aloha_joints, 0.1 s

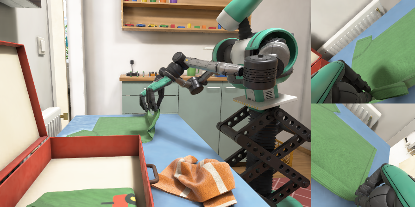R joints 45 40 -38 114 26 -83 44, 567 -163 51, -1 0 -100, 100 1 -1, 0, tips 16 38 125, 22 52 126, 6 50 125, -12 47 122, -28 49 109. L joints 81 54 -70 118 45 -80 63, 562 152 118, 0 0 -100, -100 -1 0, 0, tips 16 -39 126, 22 -52 126, 4 -48 126, -12 -47 122, -27 -49 109. Torso joints 160. Base. Camera 686 1139 304, -12 -98 -17, -99 13 1
[1.411, 0.934, -1.226, 2.065, 0.784, -1.388, 1.103, 0.00, 0.016, -0.039, 0.126, 0.022, -0.052, 0.126, 0.004, -0.048, 0.126, -0.012, -0.047, 0.122, -0.027, -0.049, 0.109, 0.789, 0.704, -0.672, 1.995, 0.462, -1.442, 0.775, 0.00, 0.016, 0.038, 0.125, 0.022, 0.052, 0.126, 0.006, 0.050, 0.125, -0.012, 0.047, 0.122, -0.028, 0.049, 0.109, 0.160, 0.000, 0.000, 0.000]

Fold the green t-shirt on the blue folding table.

[1.407, 0.917, -1.229, 2.029, 0.777, -1.371, 1.089, 0.00, 0.021, -0.082, 0.101, 0.018, -0.027, 0.114, 0.005, -0.036, 0.119, -0.012, -0.048, 0.122, -0.028, -0.049, 0.109, 0.796, 0.698, -0.674, 1.980, 0.462, -1.437, 0.769, 0.00, 0.021, 0.081, 0.101, 0.018, 0.026, 0.114, 0.005, 0.038, 0.119, -0.012, 0.047, 0.122, -0.028, 0.049, 0.109, 0.160, 0.000, 0.000, 0.000]
